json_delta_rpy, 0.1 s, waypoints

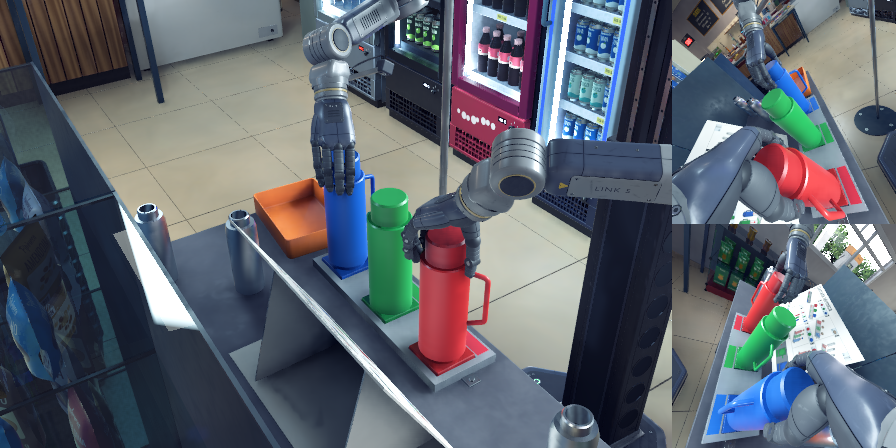R 471 -190 214, 1 -1 -100, 40 91 0, 69, tips 15 5 125, 21 89 125, 4 89 125, -13 82 122, -27 84 109. L 455 110 213, 0 0 -100, -31 95 0, 69, tips 15 -5 124, 22 -89 125, 4 -88 125, -13 -82 122, -27 -84 109. Base. Camera 955 801 844, -35 -75 -55, -89 45 -6

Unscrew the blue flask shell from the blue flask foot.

{"right": {"position": {"x": -0.1, "y": 1.7, "z": -1.2}, "rotation": {"roll": 0.2, "pitch": 0.3, "yaw": 32.5}, "grip": 0.56, "thumb": {"thumb_x": 0.7, "thumb_y": 25.5, "thumb_z": -2.1}, "index": {"index_x": -0.6, "index_y": -16.5, "index_z": -0.3}, "middle": {"middle_x": 0.8, "middle_y": -8.5, "middle_z": -0.8}, "ring": {"ring_x": 0.2, "ring_y": -2.0, "ring_z": -0.1}}, "left": {"position": {"x": -0.6, "y": 0.7, "z": -1.5}, "rotation": {"roll": 0.2, "pitch": 0.0, "yaw": 32.6}, "grip": 0.57, "thumb": {"thumb_x": 3.2, "thumb_y": -24.8, "thumb_z": -2.0}, "index": {"index_x": -0.9, "index_y": 15.9, "index_z": -0.8}, "middle": {"middle_x": 0.2, "middle_y": 8.7, "middle_z": -0.8}, "ring": {"ring_x": 0.0, "ring_y": -0.1, "ring_z": 0.0}, "little": {"little_x": 0.0, "little_y": -0.1, "little_z": 0.0}}, "base": {"forward": 0.1, "left": 0.0, "turn_left": 0.0}}
